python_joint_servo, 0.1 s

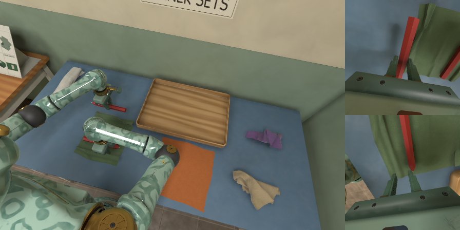R joints 69 17 -79 114 108 -128 47, 368 -20 75, 2 1 -100, 100 0 2, 30. L joints 71 8 -54 62 93 -124 -6, 595 90 76, 1 -2 -100, -100 -1 -1, 24. Torso joints 287. Base. Camera 136 -342 874, 53 8 -85, 24 -97 5
right.servo_j([1.200, 0.297, -1.377, 1.997, 1.888, -2.236, 0.822])
right.gripper.move(0.030)
left.servo_j([1.235, 0.145, -0.943, 1.087, 1.628, -2.159, -0.100])
left.gripper.move(0.024)
torso.move(0.287)
base.move(0.000, 0.000, 0.000)

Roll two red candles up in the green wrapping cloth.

right.servo_j([1.202, 0.431, -1.382, 2.156, 1.926, -2.239, 0.858])
left.servo_j([1.238, 0.147, -0.943, 1.091, 1.633, -2.165, -0.095])
left.gripper.move(0.021)
torso.move(0.285)
